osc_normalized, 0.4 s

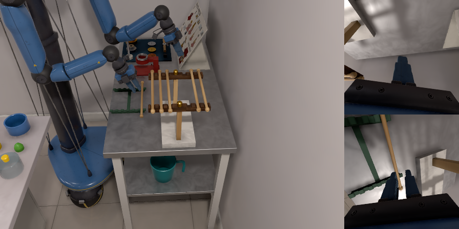R 423 38 113, 39 23 -89, 77 45 45, 20. L 542 290 215, 45 5 -89, -10 100 0, 0. Base. Camera 1102 -927 989, -33 67 -67, 89 45 1

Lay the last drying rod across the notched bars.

[-0.159, 0.185, -0.221, -0.009, -0.001, 0.009, 0.58, 0.000, 0.000, 0.000, 0.000, 0.000, 0.000, 1.00, 0.000, 0.000, 0.000]
